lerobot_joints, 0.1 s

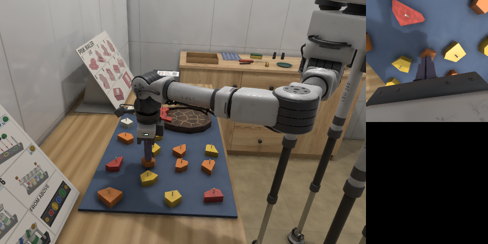R joints -39 92 93 94 88 86 149, 779 -75 50, 0 -1 -100, -39 -92 1, 1. Torso joints 643. Base. Camera 967 584 531, -36 -80 -47, -92 39 5
{"j1.pos": -39.0, "j2.pos": 92.0, "j3.pos": 93.4, "j4.pos": 93.6, "j5.pos": 87.7, "j6.pos": 86.1, "j7.pos": 148.7, "grip.pos": 1, "t1.pos": 643.5, "forward.pos": 0.0, "left.pos": 0.0, "turn_left.pos": 0.0}

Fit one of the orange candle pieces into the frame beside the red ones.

{"j1.pos": -38.9, "j2.pos": 94.0, "j3.pos": 91.5, "j4.pos": 94.0, "j5.pos": 85.6, "j6.pos": 87.9, "j7.pos": 147.7, "grip.pos": 0, "t1.pos": 643.5, "forward.pos": 0.0, "left.pos": 0.0, "turn_left.pos": 0.0}
